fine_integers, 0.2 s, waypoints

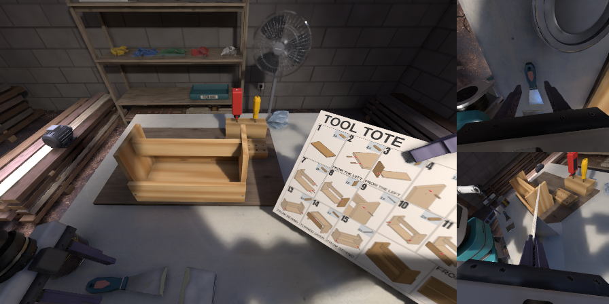R 394 -365 302, 10 74 -66, 68 -53 -50, 3. L 244 288 53, 2 -34 -94, 100 6 0, 62. Base. Head 0 43. Camera 153 0 531, 73 0 -68, 0 -100 0
39352,-36493,30170,-22012,-8189,-4926,263,24378,28803,5278,19664,20884,-3426,6166,0,0,0,-7,7490

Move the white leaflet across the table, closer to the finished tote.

36984,-32258,30217,-20918,-10171,-4002,0,24148,28680,4001,19655,20823,-3485,6462,5,5,2,18,7487
